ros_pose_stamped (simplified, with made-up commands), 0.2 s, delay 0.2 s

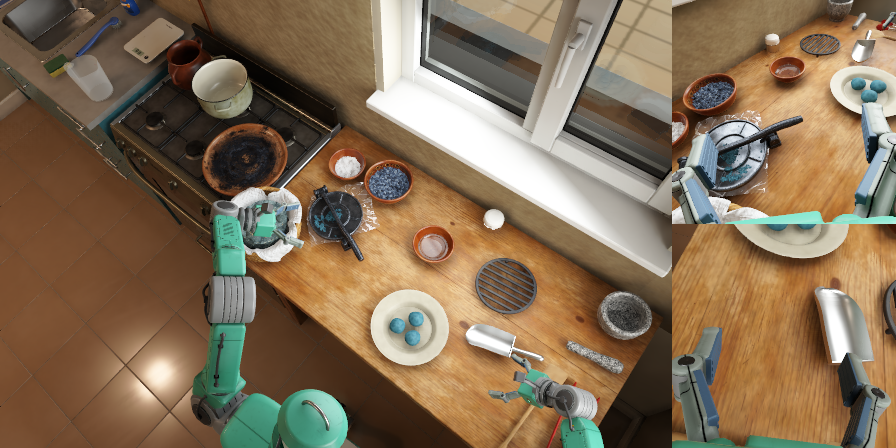R 512 -282 87, 4 71 -70, 100 -5 0, 100. L 527 381 255, 58 -69 -43, -71 -69 13, 116. Base. Camera 106 -220 1556, 32 35 -88, 58 -81 -11
right_pose: {position: {x: 0.5116, y: -0.2816, z: 0.0868}, orientation: {x: -0.667, y: -0.638, z: -0.280, w: 0.265}}
right_gripper: {position: 0.1000}
left_pose: {position: {x: 0.5270, y: 0.3810, z: 0.2551}, orientation: {x: 0.793, y: -0.298, z: 0.465, w: 0.258}}
left_gripper: {position: 0.1160}
base: {forward: 0.0000, left: 0.0000, turn_left: 0.000}

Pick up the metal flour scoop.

right_pose: {position: {x: 0.5915, y: -0.2854, z: 0.0879}, orientation: {x: -0.613, y: -0.691, z: -0.253, w: 0.287}}
left_pose: {position: {x: 0.5278, y: 0.3814, z: 0.2545}, orientation: {x: 0.793, y: -0.298, z: 0.465, w: 0.259}}
